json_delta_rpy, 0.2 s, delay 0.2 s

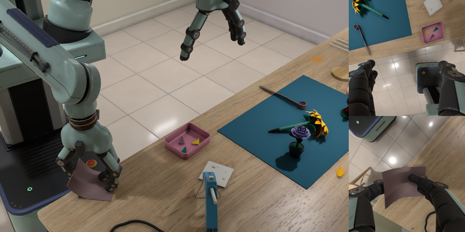R 720 -33 23, 1 2 -100, 68 73 2, 56, tips 0 -52 177, 15 13 178, -15 39 178. L 629 383 229, 0 0 -100, 0 -100 0, 152, tips 0 92 177, 15 -91 178, -15 -91 178. Camera 1374 -239 745, -65 43 -62, 55 84 1

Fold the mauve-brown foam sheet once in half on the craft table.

{"right": {"position": {"x": 6.2, "y": 0.6, "z": 1.6}, "rotation": {"roll": -5.7, "pitch": -0.6, "yaw": 11.2}, "grip": 0.37}}
